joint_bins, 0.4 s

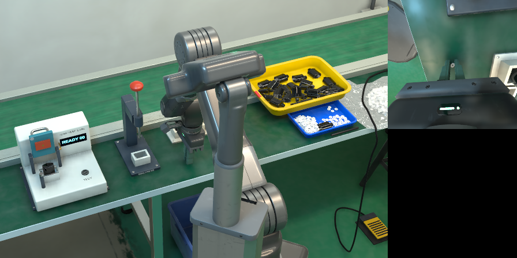R joints -45 62 79 6 38 -95, 479 342 13, -4 5 -100, 71 71 0, 11. Torso joints 478. Camera -978 -248 1430, 72 28 -63, 37 -93 1

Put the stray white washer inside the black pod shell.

128 128 127 128 130 128 46 128
